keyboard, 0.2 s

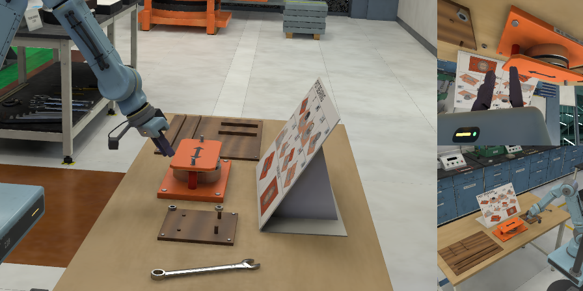R -104 533 1620, 56 83 1, -41 26 87, 26. Base. Camera 641, 1 30 95, 100 -4 0

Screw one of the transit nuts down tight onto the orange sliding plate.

> d6 f7 s25 i2 e4 j7
